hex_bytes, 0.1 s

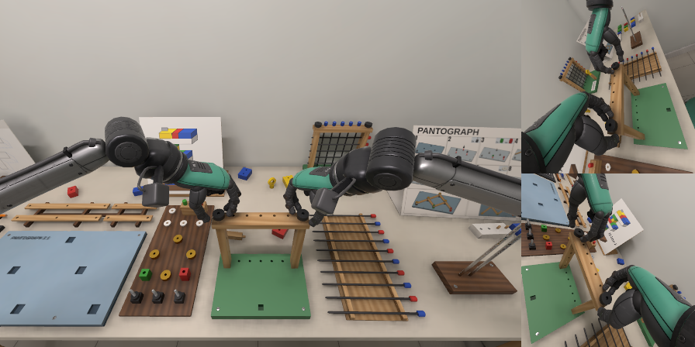R 91 360 298, 1 100 0, -63 1 78, 32, tips 14 23 124, 24 71 126, 6 70 125, -10 41 58, -22 41 52. L -90 358 300, -1 100 0, -89 -1 -46, 32, tips 15 -23 124, 24 -70 125, 7 -70 125, -10 -41 58, -22 -40 53. Base. Head 0 35. Camera 1355, 0 64 77, 100 0 0

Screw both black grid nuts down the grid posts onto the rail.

7F87FF7FB7F97FD5C8A3A8008008008008008008008008008008008008008008008008008007FC8005C1A29800800800800800800800800800801806818800800800800800800800800
